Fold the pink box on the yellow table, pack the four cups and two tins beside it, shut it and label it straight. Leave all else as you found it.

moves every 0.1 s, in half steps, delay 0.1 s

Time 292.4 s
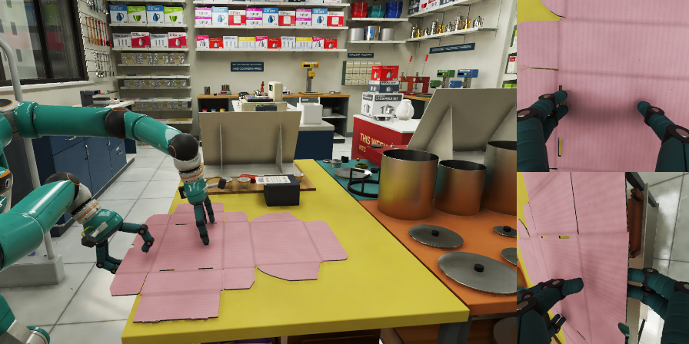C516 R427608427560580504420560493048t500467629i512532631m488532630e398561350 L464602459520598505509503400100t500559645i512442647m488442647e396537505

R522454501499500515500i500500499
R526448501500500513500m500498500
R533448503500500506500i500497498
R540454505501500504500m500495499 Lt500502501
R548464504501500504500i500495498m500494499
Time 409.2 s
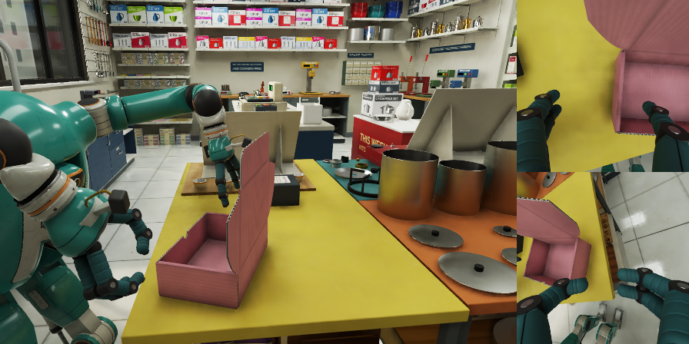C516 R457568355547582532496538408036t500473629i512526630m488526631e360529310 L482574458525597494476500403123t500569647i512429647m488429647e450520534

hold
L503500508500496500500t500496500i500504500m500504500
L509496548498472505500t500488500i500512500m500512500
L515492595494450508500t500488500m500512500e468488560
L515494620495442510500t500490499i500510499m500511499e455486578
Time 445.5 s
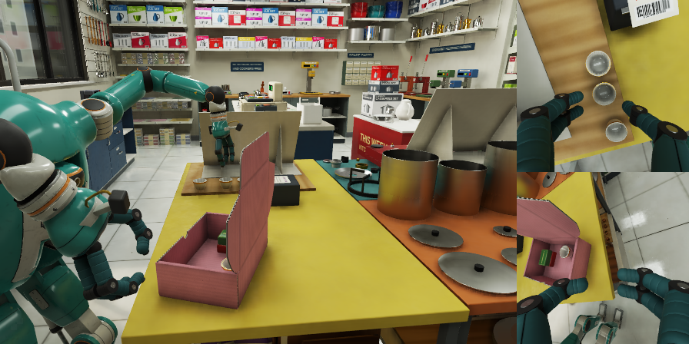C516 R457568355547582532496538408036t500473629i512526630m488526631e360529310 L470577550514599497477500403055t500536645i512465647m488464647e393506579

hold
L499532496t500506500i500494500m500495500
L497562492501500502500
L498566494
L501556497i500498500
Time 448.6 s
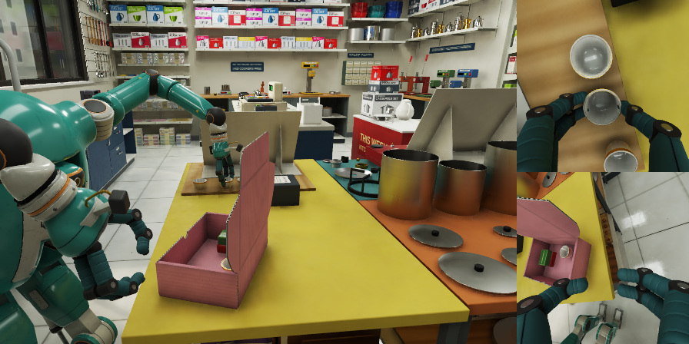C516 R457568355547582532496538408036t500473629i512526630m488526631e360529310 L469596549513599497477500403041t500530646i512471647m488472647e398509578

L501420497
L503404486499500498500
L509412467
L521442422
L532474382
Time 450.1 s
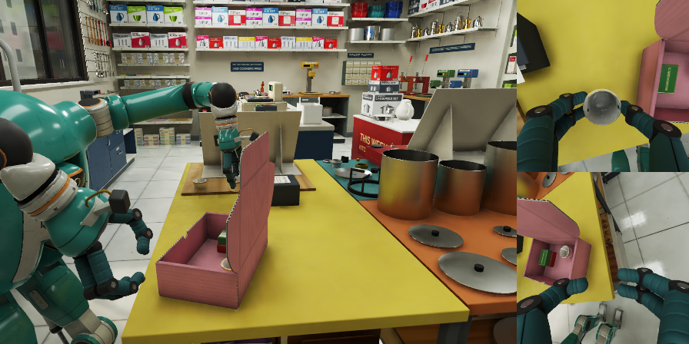C516 R457568355547582532496538408036t500473629i512526630m488526631e360529310 L483572473514599497476500403041t500530646i512471647m488472647e445519544

L471500396
L467500397
L467500397498502501500e523496409
L467500397e516494409
L467500395
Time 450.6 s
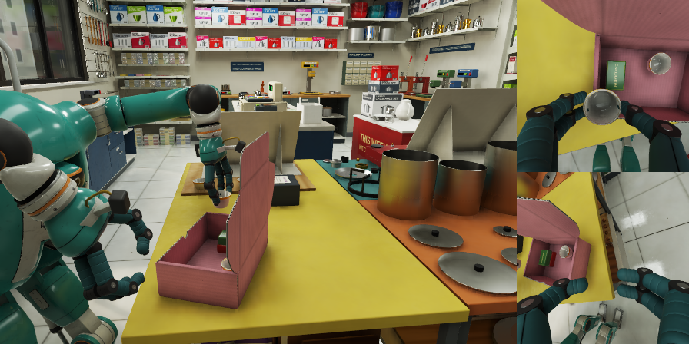C516 R457568355547582532496538408036t500473629i512526630m488526631e360529310 L474572444513599497475500403041t500530646i512471647m488472647e454520520

L468502399499500498500
L469512403
L474528416
L484554448
L493576481
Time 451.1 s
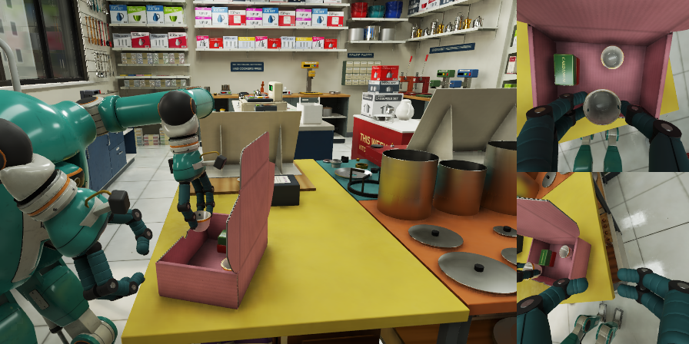C516 R457568355547582532496538408036t500473629i512526630m488526631e360529310 L466575417514599497475500403041t500530646i512471647m488472647e455521494

L499584498
L501576502
L500562500
L500544500
L501522502
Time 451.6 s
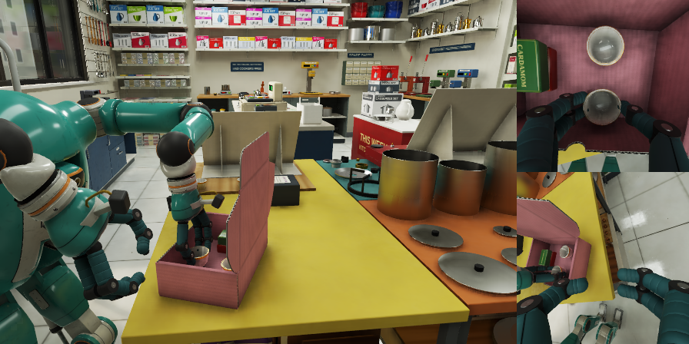C516 R457568355547582532496538408036t500473629i512526630m488526631e360529310 L465596414514599496475500403041t500530646i512471647m488472647e455533491

hold
hold
hold
Lt500497500i500502500m500502500
Lt500501500i500500501m500499500
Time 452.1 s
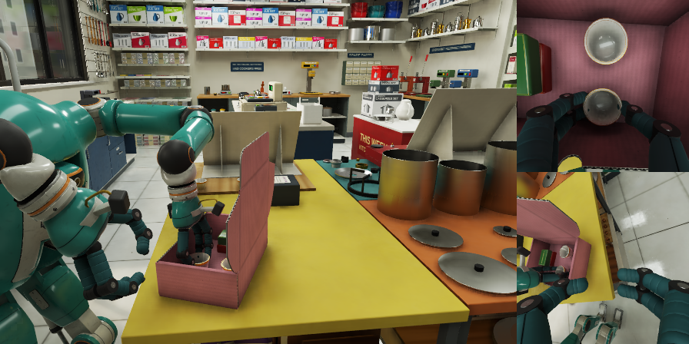C516 R457568355547582532496538408036t500473629i512526630m488526631e360529310 L465598415514599496475500403040t500529646i512471646m488473647e455534491

Lt500502500i500498500m500498500
Lt500503500i500497500m500497500
Lt500504500i500496500m500496500
Lt500505500i500495500m500493500
hold
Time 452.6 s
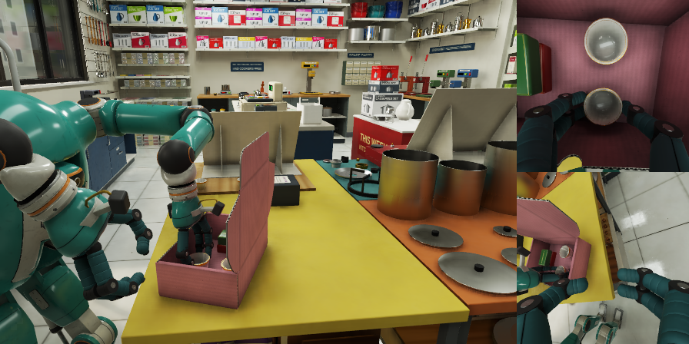C516 R457568355547582532496538408036t500473629i512526630m488526631e360529310 L465598415514599496475500403046t500533646i512468647m488470647e455534492

hold
hold
hold
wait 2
L499478498
L499438498
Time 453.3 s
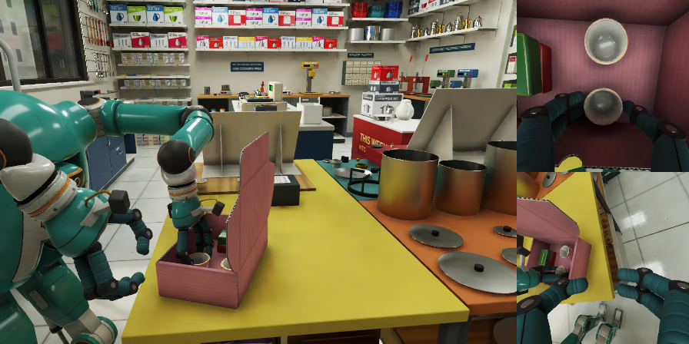C516 R457568355547582532496538408036t500473629i512526630m488526631e360529310 L465598415514599496475500403055t500536646i512465647m488465647e455534492

L500410500
L501404504
L511418530501494502500
L524444574501484502500
L535470609499478503500
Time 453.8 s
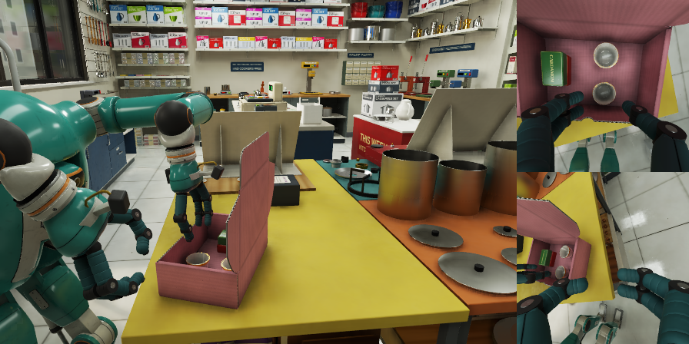C516 R457568355547582532496538408036t500473629i512526630m488526631e360529310 L466577417514599496477499403055t500536646i512465647m488465647e455523494

L539486626499476503500e495490617
L541496632501474504500e486490615
L540498630501472504500
L538500631499472503500
L537498633499472503500
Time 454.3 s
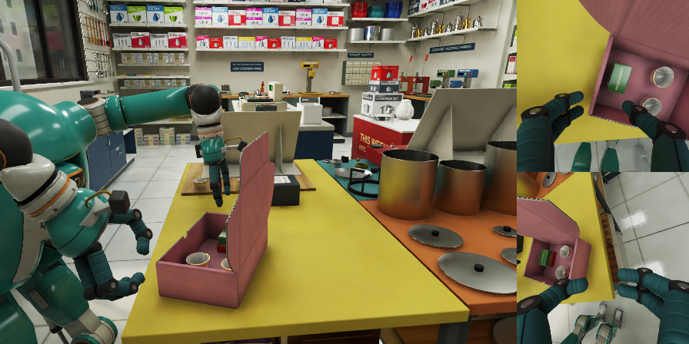C516 R457568355547582532497539408036t500473629i512526630m488526631e360529310 L477573451512599498501498400055t500536646i512465647m488465647e453520525

L526500633499468503500
L505502632499462504500
L480502628499456504500e436486593
L461504622499452504500e422478591
L444506616499450504500
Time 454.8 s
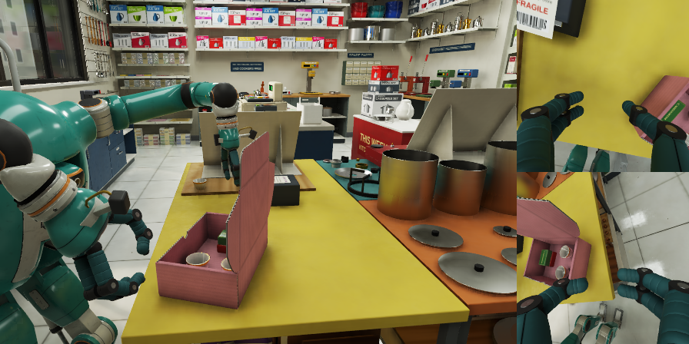C516 R457568355547582532497539408036t500473629i512526630m488526631e360529310 L480573487509600500534497406055t500536646i512465647m488465647e439518553

L435506610498448505500
L435508608498448505500
L435506608499448504500
L433506609499448504500
L433506609498448505500
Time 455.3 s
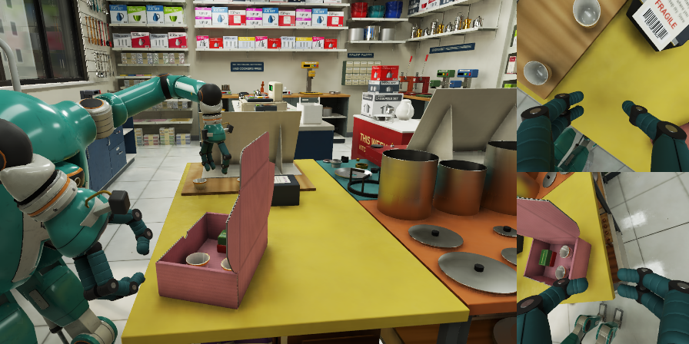C516 R457568355547582532497539408036t500473629i512526630m488526631e360529310 L463575519505600502575497434055t500536646i512465647m488465647e411511574

L433508609498450505500
L433508609498450505500e386476513
L449504582498460505500
L477502536499482503500
hold
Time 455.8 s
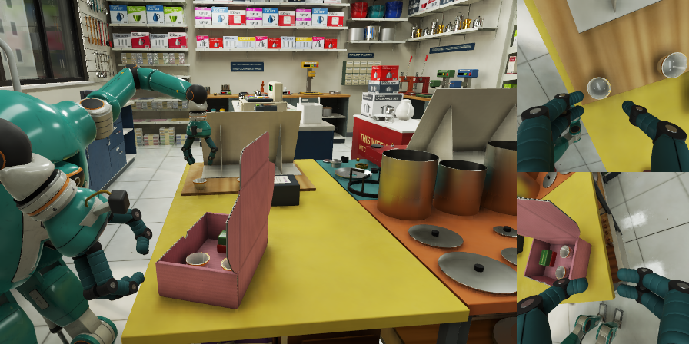C516 R457568355547582532497538408036t500473629i512526630m488526631e360529310 L446577547501600500597499474055t500536646i512465647m488465647e380504580

L502500499503500501500
hold
hold
L501532497t500506500i500494500m500494500
L502564495
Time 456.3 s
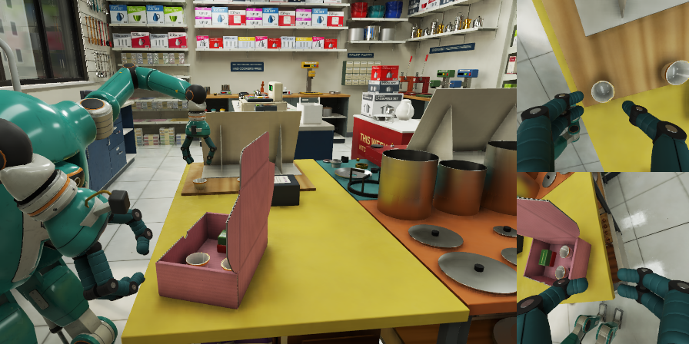C516 R457568355547582532496538408036t500473629i512526630m488526631e360529310 L446577548500600501597500476055t500536646i512465647m488465647e380504580

L501568496
L499558496
L499550498
L499540498
L500522500
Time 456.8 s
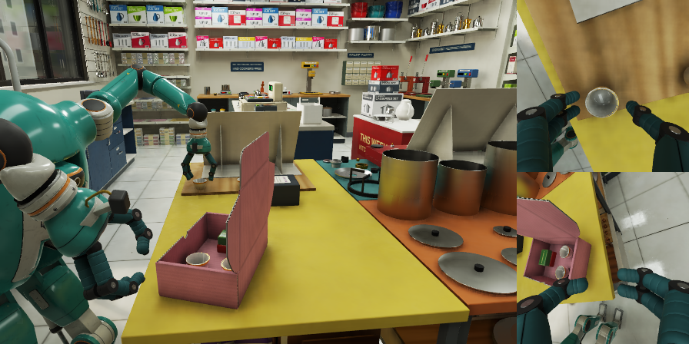C516 R457568355547582532496538408036t500473629i512526630m488526631e360529310 L446593547500600501597501476066t500542646i512459647m488459647e386505580

L500508500
hold
hold
Lt500496500i500504500m500504500
Lt500495500i500505500m500505500
hold
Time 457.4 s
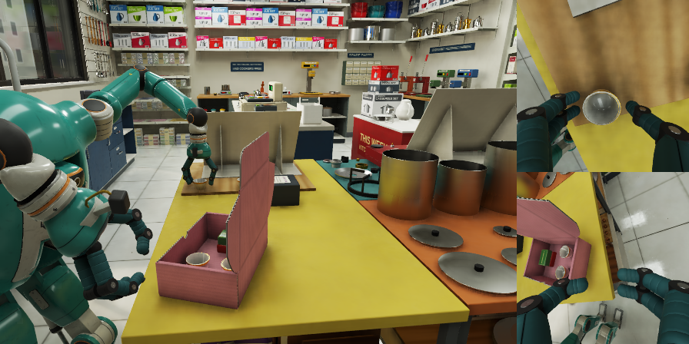C516 R457568355547582532496538408036t500473629i512526630m488526631e360529310 L446596547500600501597500476063t500541646i512461647m488460647e387505580

Lt500495500i500505500m500505500
Lt500495500i500505500m500505500
Lt500495500i500505500m500505500
Lt500494500i500505500m500505500
Lt500494500i500505500m500505500
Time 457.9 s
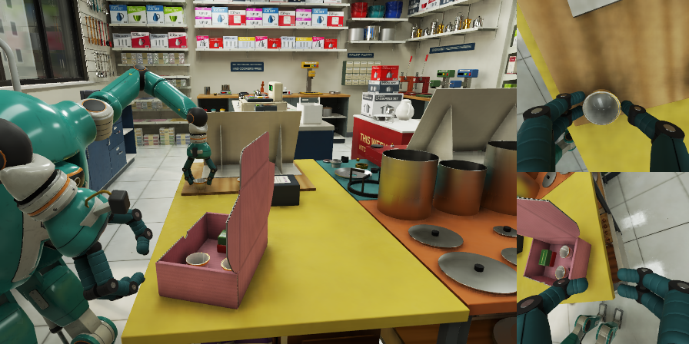C516 R457568355547582532496538408036t500473629i512526630m488526631e360529310 L446596547500600501597500476049t500533646i512468647m488467647e387505580

Lt500494500i500506500m500506500
Lt500497500i500506500m500501500
Lt500497499i500502499m500502499
Lt500494498i500503499m500504499
Lm500505499
Lt500495499m500504499
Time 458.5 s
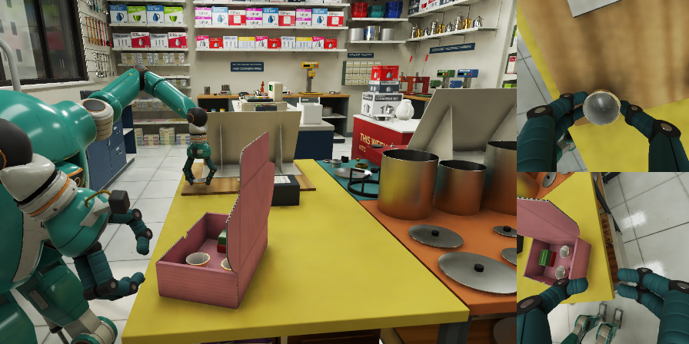C516 R457568355547582532496538408036t500473629i512526630m488526631e360529310 L446596547500600501597500476042t500529646i512471647m488470647e387505580

Lt500495499i500504499m500505499
hold
Lt500494499
Li500504499
L500492500
L500458500498500501500
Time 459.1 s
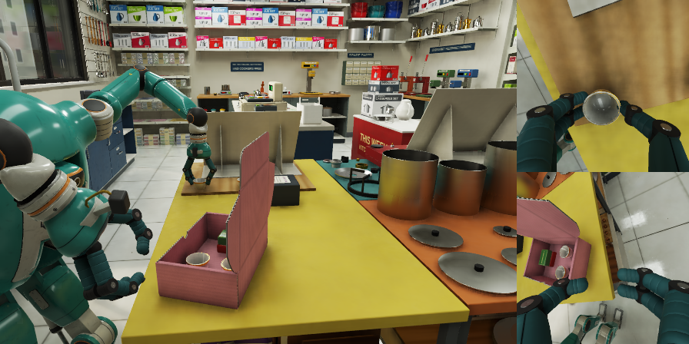C516 R457568355547582532496538408036t500473629i512526630m488526631e360529310 L446596547500600501597500476041t500529646i512471647m488470647e387505580

L501422497e469498503
L507408489
L517416475
L540442439
L563468403500500500500
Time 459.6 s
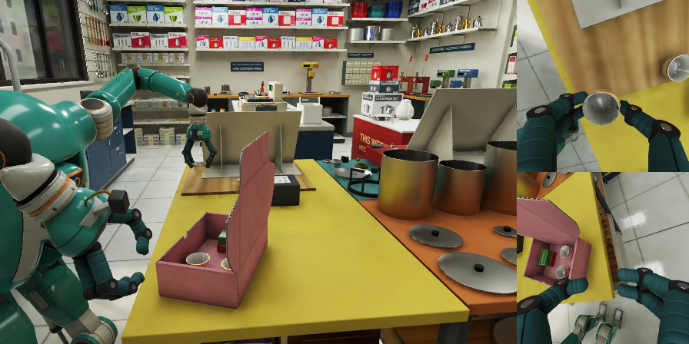C516 R457568355547582532496538408036t500473629i512526630m488526631e360529310 L447577544500600500597500476041t500529646i512471647m488470647e383504580

L574488386
L577496381
L575498382
L573498385e619530434
L573498383e612526420
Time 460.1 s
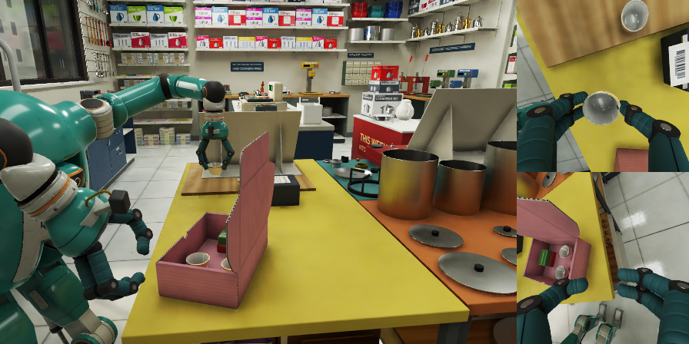C516 R457568355547582532496538408036t500473629i512526630m488526631e360529310 L466573514499600500597501476041t500529646i512471647m488470647e418514571

L570498380e601520409
L557500380499502498500
L544498378
L522500384
L507498389
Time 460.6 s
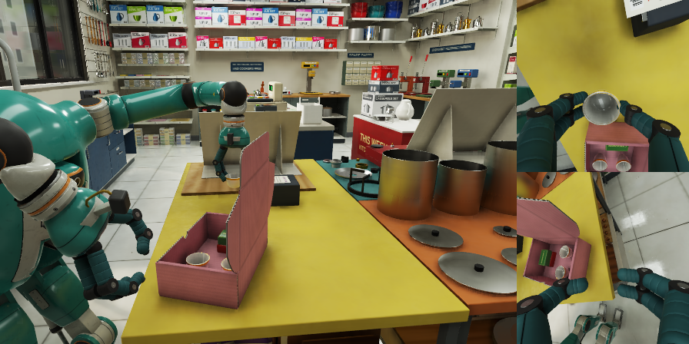C516 R457568355547582532496538408036t500473629i512526630m488526631e360529310 L483572481499600500597500476041t500529646i512471647m488470647e444519545

L495500396
L486500397
L484500395
L483498393
L482500396e512492409
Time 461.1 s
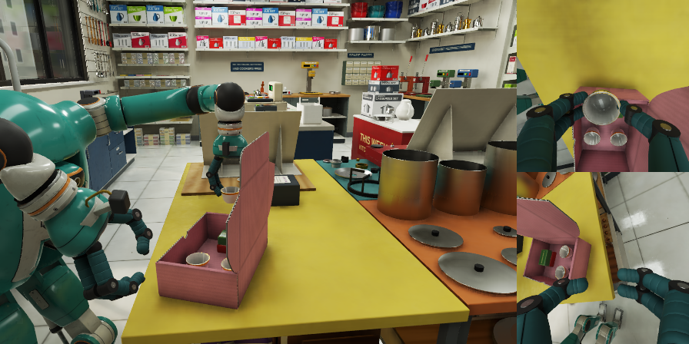C516 R457568355547582532496538408036t500473629i512526630m488526631e360529310 L481572451500600500597500475041t500529646i512471647m488470647e454521520

L483500398
L482500396
L484498395
L484500395
L482502396
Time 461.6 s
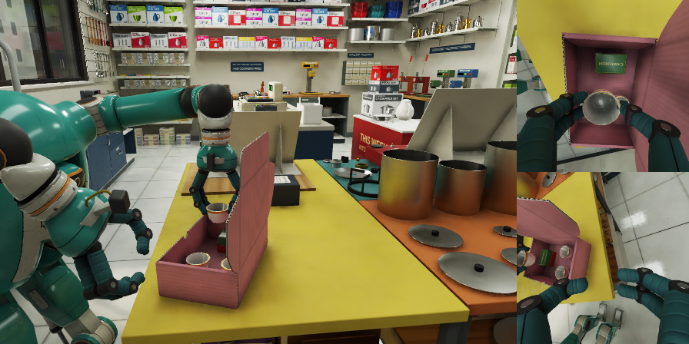C516 R457568355547582532496538408036t500473629i512526630m488526631e360529310 L476572422500600500597500475041t500529646i512471647m488470647e455520493

L483516406
L486532420
L494556453
L498576484
L500582500
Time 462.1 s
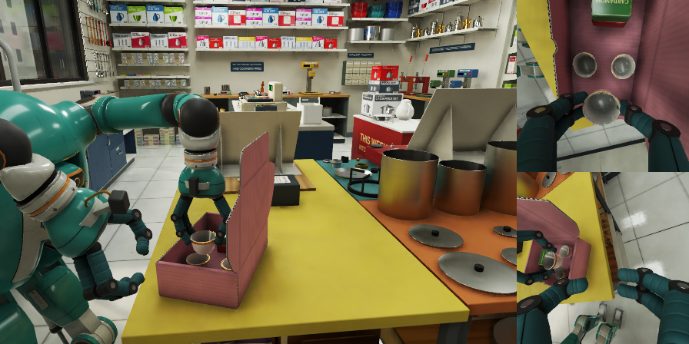C516 R457568355547582532496538408036t500473629i512526630m488526631e360529310 L472579399500600500597500475041t500529646i512471647m488470647e448524470

L501574502
L500558500
L500542500
L500522500
hold
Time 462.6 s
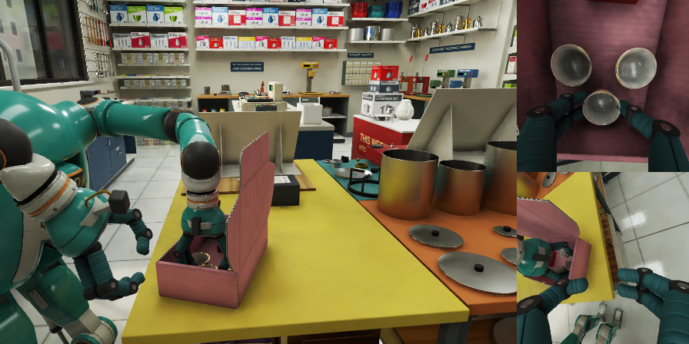C516 R457568355547582532496538408036t500473629i512526630m488526631e360529310 L473597399500600500597500475041t500529646i512471647m488470647e449534470

hold
Lt500496499i500503499m500504499
Lt500499500i500501500m500501500
Lt500501500i500499500m500499500
Lt500502500i500498500m500498500
Lt500503500i500496500m500496500
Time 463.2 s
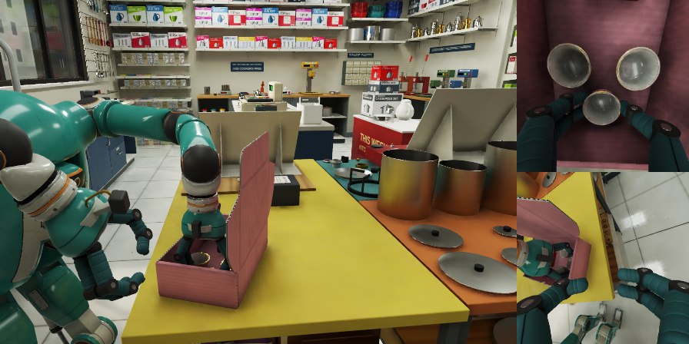C516 R457568355547582532496538408036t500473629i512526630m488526631e360529310 L473598399500600500597500476043t500530646i512471647m488470647e449534470

Lt500504500i500495500m500495500
Lt500506500i500495500m500495500
Li500497500m500498500
Lt500503500
hold
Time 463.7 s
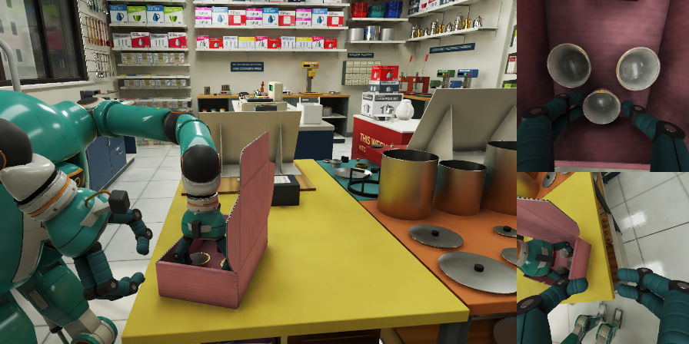C516 R457568355547582532496538408036t500473629i512526630m488526631e360529310 L473598399500600500597500476054t500536646i512465647m488464647e449534470

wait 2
L500494500
L500458500
L500418500
L499402504
L502408516500502500500
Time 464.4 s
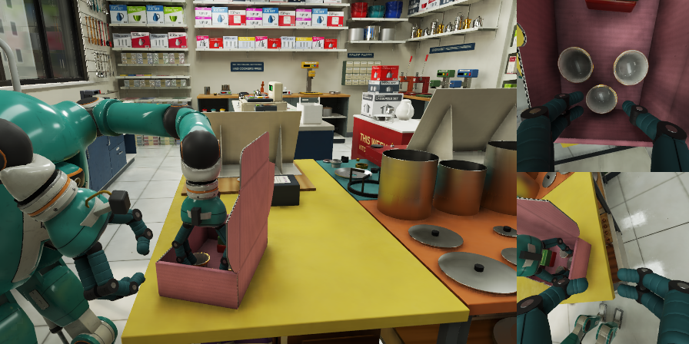C516 R457568355547582532496538408036t500473629i512526630m488526631e360529310 L473588399500600499597500476055t500537646i512465647m488464647e449529471

L511434560500506500500
L519464606500508500500
L522484634501510502500
L523494641501512502500
L523500641501512502500
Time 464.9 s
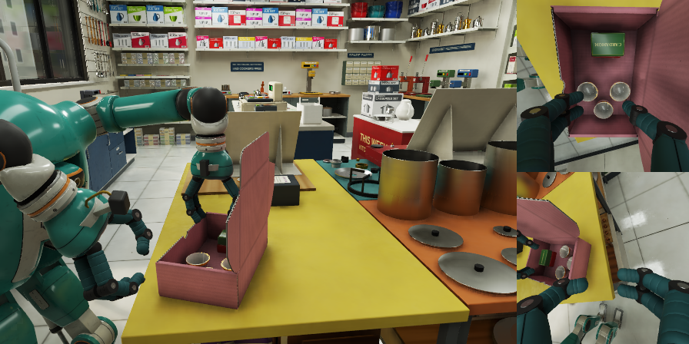C516 R457568355547582532497539408036t500473629i512526630m488526631e360529310 L476573420501600499595499470055t500537646i512465647m488464647e455521492

L523500641501512502500
L523500641501512502500
L523500641503512501500
L521500641503512501500
L518500640501514502500
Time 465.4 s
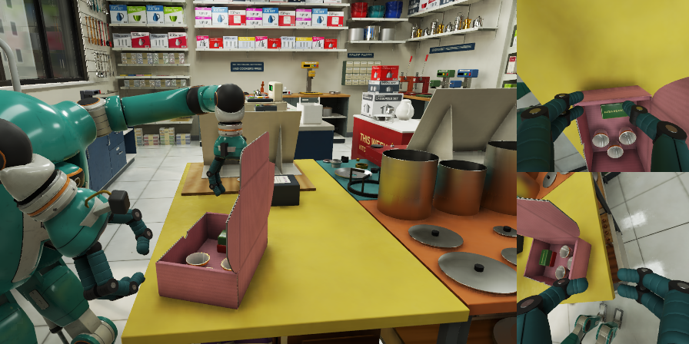C516 R457568355547582532497539408036t500473629i512526630m488526631e360529310 L483573459500600499591499459055t500537646i512465647m488464647e452521527

L515502637500518500500
L511504636502522499500e446490587
L505508634503524501500e442490580
L503510628501528502500e439490573
L502510631500530500500
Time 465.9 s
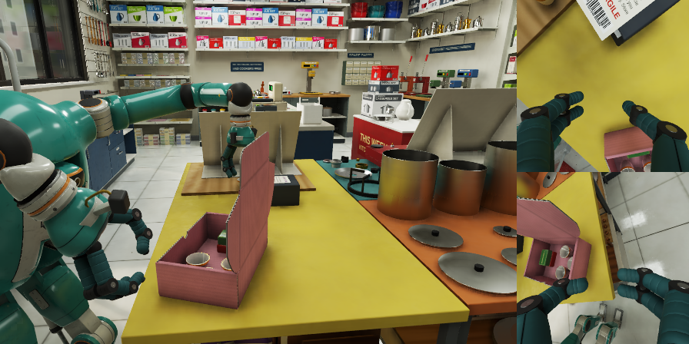C516 R457568355547582532497538408036t500473629i512526630m488526631e360529310 L487574497500600500582500443055t500537646i512465647m488464647e438520554

L502508631500530500500
L500508632500530500500
L500508630500530500500
L502510631502530499500
L501510621503528501500
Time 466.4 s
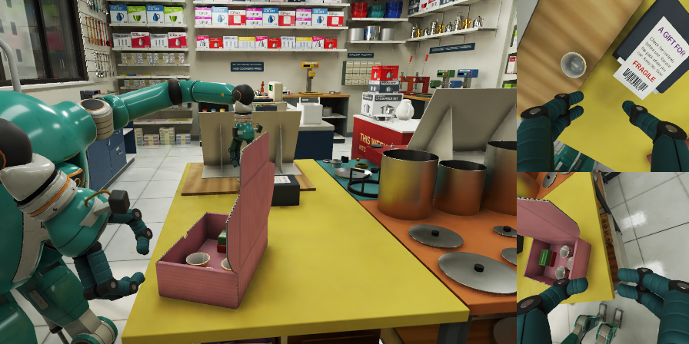C516 R457568355547582532497538408036t500473629i512526630m488526631e360529310 L487576533500600499563499422055t500537646i512465647m488464647e421517569

L498504573501518502500
L501500525
hold
hold
hold
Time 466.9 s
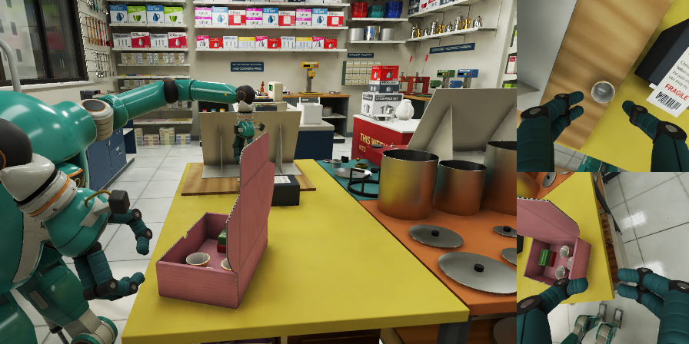C516 R457568355547582532496538408036t500473629i512526630m488526631e360529310 L488577550499600499552500414055t500537646i512465647m488464647e416516572

hold
L496532495501500497500t500505500i500494500m500495500
L493562492
L494568496m500495500
L497556497
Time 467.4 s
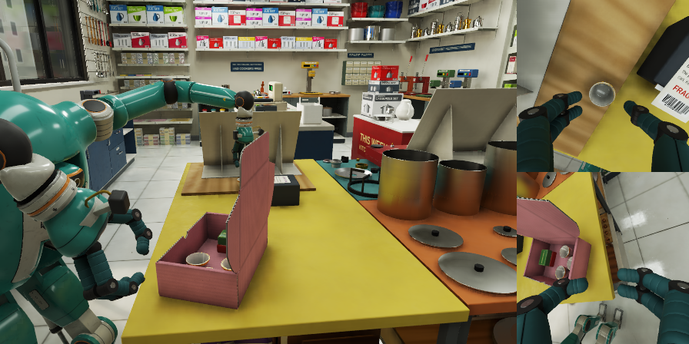C516 R457568355547582532496538408036t500473629i512526630m488526631e360529310 L487584549501600500552500414061t500540646i512461647m488462647e416517573

L499548498
L500540500
L500524500
hold
hold
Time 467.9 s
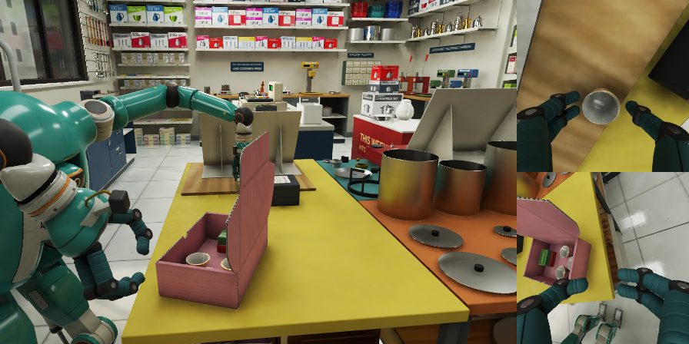C516 R457568355547582532496538408036t500473629i512526630m488526631e360529310 L487596549501600500552500414065t500541646i512459647m488459647e417520573

Lt500496500i500504500m500504500
Lt500495500i500505500m500505500
Lt500495500i500505500
Lt500495500i500505500m500505500
Lt500495500i500505500m500505500
Lt500495500i500505500m500505500
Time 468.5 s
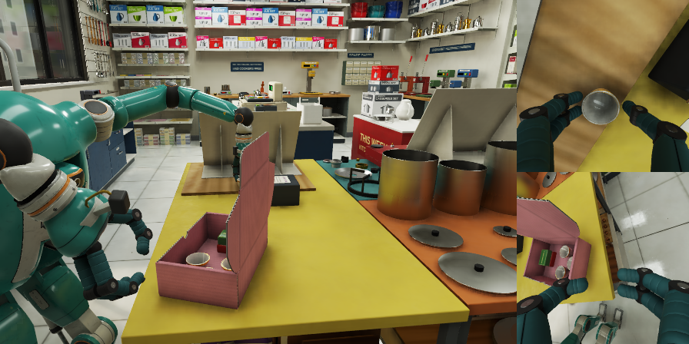C516 R457568355547582532496538408036t500473629i512526630m488526631e360529310 L487596549501600500552500414055t500536646i512464647m488464647e417520573

Lt500494500i500505500m500505500
Lt500494500i500505500m500505500
Lt500494500i500505500m500505500
Lt500499500i500505500m500502500
Lt500497499i500501500
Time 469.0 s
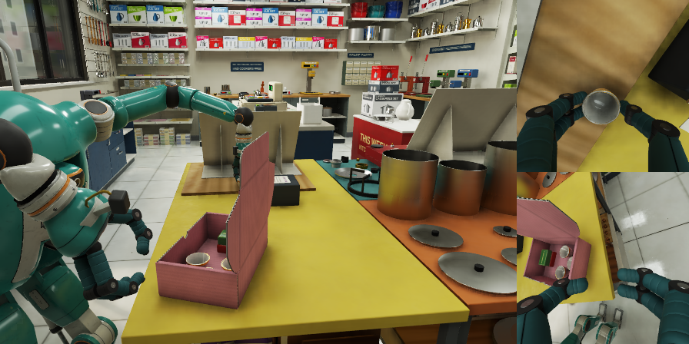C516 R457568355547582532496538408036t500473629i512526630m488526631e360529310 L487596549501600500552500414042t500529646i512471647m488470647e417520573

Lt500493498i500503499m500505499
Li500503499
Li500505499m500506499
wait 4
L500494500
L501458502
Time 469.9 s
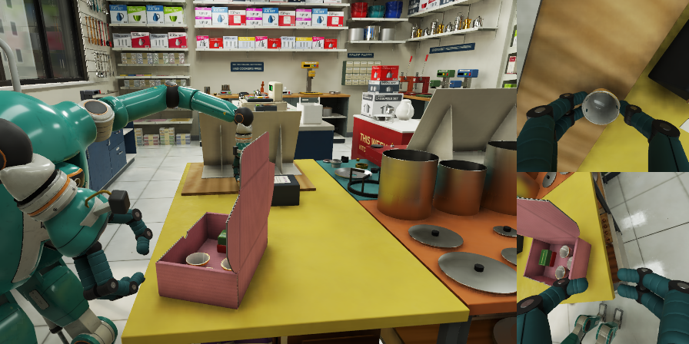C516 R457568355547582532496538408036t500473629i512526630m488526631e360529310 L487596549501600500552500414040t500528646i512471647m488470647e417520573

L500418500500498500500
L500404487500496500500e497476497
L501412466501492502500e507480491
L501440421501482502500e526494482
L502474380500472500500e545504471
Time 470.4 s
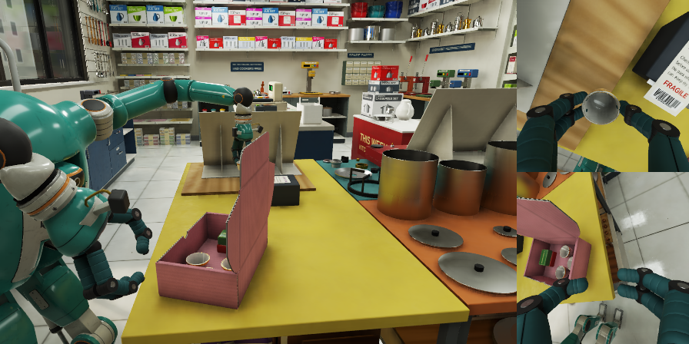C516 R457568355547582532497538408036t500473629i512526630m488526631e360529310 L487577546501600500555500416040t500528646i512471647m488471647e416516572

L502490363500470500500
L503494359500468500500
L503498359500468500500
L502498357500468500500
L498500358498468501500
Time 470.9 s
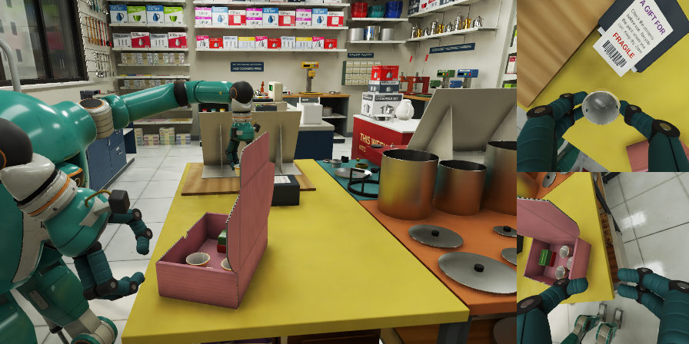C516 R457568355547582532496538408036t500473629i512526630m488526631e360529310 L487573509500600501576500435040t500528646i512471647m488471647e432519560

L497500361498470501500e561506416
L495498372499476498500e553500415
L492498384499480498500e543500419
L491500391498484501500
L489502391498486501500
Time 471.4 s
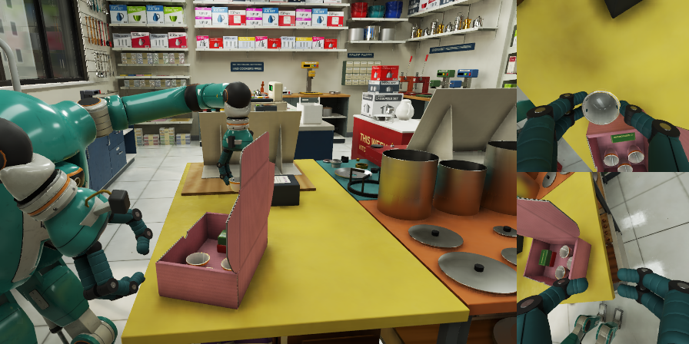C516 R457568355547582532496538408036t500473629i512526630m488526631e360529310 L485572473500600501590500456040t500528646i512471647m488471647e448520537

L487500392499486498500
L485500393499488498500
L485500393500488500500
L488504394500488500500
L488514400499488498500
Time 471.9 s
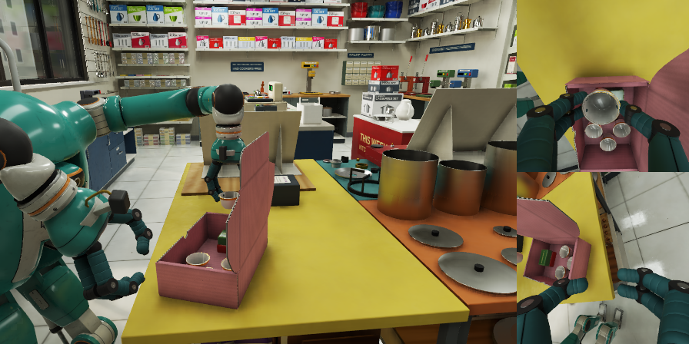C516 R457568355547582532496538408036t500473629i512526630m488526631e360529310 L481572443500600500595500468040t500528646i512471647m488471647e455521512

L488528413499490498500
L494554447
L498576482498498501500
L500584500
L501576502
